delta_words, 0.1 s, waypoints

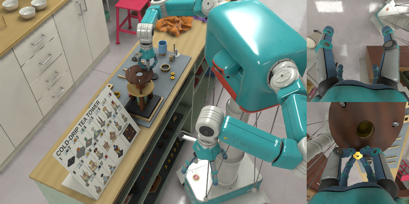R -77 1052 1219, 0 100 0, -9 0 100, 17, tips 0 -15 122, 15 0 122, 0 15 122, -15 0 122. L 124 905 561, 0 100 0, -34 0 94, 126, tips 0 73 123, 73 0 123, 0 -73 123, -73 0 123. Base. Camera 2118, -4 73 68, 100 5 0

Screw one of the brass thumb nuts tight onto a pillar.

R left 1 away 1 ccw 5 close 14t500506497i492500496m500491496r508500496 L right 0 tipaway 0 B500500500
